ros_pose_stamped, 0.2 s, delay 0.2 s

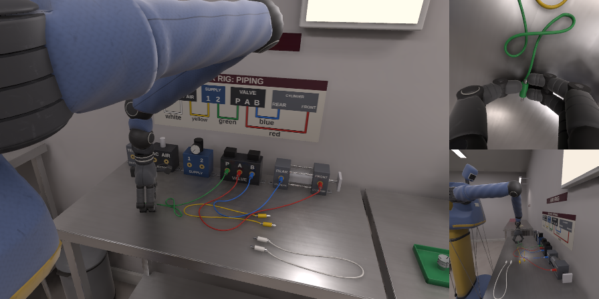R 632 -65 3, 0 -2 -100, -96 -29 1, 7, tips 0 -15 157, 15 14 159, -15 15 159. Base. Camera -143 -530 636, 88 23 -43, 25 -97 1
pose: {position: {x: 0.6316, y: -0.0654, z: 0.0032}, orientation: {x: 0.804, y: -0.594, z: 0.005, w: 0.007}}
gripper: {position: 0.0068}
thumb: {thumb_x: 0.0000, thumb_y: -0.0150, thumb_z: 0.1571}
index: {index_x: 0.0152, index_y: 0.0141, index_z: 0.1593}
middle: {middle_x: -0.0152, middle_y: 0.0145, middle_z: 0.1592}
base: {forward: 0.0000, left: 0.0000, turn_left: 0.000}

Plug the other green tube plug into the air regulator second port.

pose: {position: {x: 0.6312, y: -0.0657, z: 0.0176}, orientation: {x: 0.804, y: -0.594, z: 0.006, w: 0.007}}
gripper: {position: 0.0000}
thumb: {thumb_x: 0.0000, thumb_y: -0.0090, thumb_z: 0.1551}
index: {index_x: 0.0152, index_y: 0.0091, index_z: 0.1573}
middle: {middle_x: -0.0152, middle_y: 0.0085, middle_z: 0.1572}
